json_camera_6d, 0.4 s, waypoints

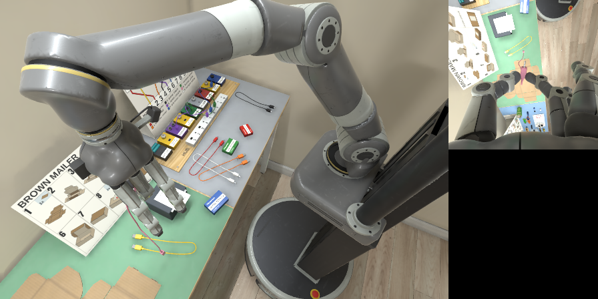R -181 74 531, 0 58 82, 75 54 -38, 8, tips 0 -17 176, 30 100 174, 0 14 178, -30 100 174. Base. Camera 1777, 0 -58 -82
{"arm": {"position": [-0.181, 0.074, 0.531], "rotation": [0.661, -0.613, 0.433, 0.750, 0.542, -0.378], "gripper": 0.008, "thumb": [0.000, -0.017, 0.176], "index": [0.030, 0.100, 0.174], "middle": [0.000, 0.014, 0.178], "ring": [-0.030, 0.100, 0.174]}, "base": [0.000, 0.000, 0.000]}

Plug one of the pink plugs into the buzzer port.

{"arm": {"position": [-0.103, -0.022, 0.594], "rotation": [0.789, -0.501, 0.357, 0.615, 0.643, -0.456], "gripper": 0.000, "thumb": [0.000, -0.012, 0.174], "index": [0.030, 0.101, 0.173], "middle": [0.000, 0.007, 0.176], "ring": [-0.030, 0.100, 0.174]}, "base": [0.000, 0.000, 0.000]}
